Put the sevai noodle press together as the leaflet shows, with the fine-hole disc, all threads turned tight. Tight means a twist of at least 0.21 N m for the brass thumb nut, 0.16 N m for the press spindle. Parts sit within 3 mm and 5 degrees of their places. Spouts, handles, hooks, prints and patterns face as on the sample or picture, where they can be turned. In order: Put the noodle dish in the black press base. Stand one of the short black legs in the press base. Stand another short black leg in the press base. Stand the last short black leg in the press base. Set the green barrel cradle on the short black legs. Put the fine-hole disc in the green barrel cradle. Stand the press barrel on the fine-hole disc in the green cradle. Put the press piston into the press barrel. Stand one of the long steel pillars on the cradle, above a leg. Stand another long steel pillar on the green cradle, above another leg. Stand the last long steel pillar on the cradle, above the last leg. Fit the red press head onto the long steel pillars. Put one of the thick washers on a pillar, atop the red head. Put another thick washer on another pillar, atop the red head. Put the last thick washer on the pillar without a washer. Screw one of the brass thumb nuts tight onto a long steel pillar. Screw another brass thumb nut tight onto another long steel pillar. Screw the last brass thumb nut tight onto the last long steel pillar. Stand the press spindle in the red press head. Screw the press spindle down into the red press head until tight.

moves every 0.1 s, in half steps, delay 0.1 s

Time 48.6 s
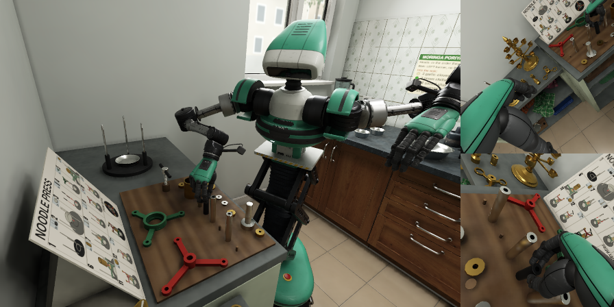C523 R483618415500600501458501409014t515533624i523561625m506562625r490540564l479539558e451573512 L612556375501600500590499543096t515512623i521394624m504394625r487393622l472396602e682531447

Rt500504499m500497499r500500497l500500498
Rr500500497l500500498
R500496500t500506498i500497499m500496499r500500497l500500498
R500488500r500500497l500501498e497488497
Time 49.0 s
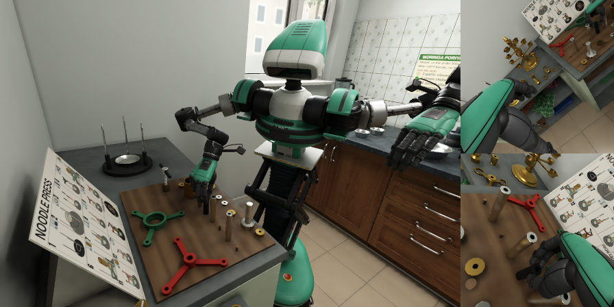C523 R483618415500600501458501409014t515533624i524561625m506561625r490540561l479540555e451573512 L612556375501600500590499543096t515512623i521394624m504394625r487393622l472396602e682531447

R500470500l500501498
R500446500t500507499r500501498l500501498
R501420502l500501498
R501398502t500508498i499497499m499495498r500501498
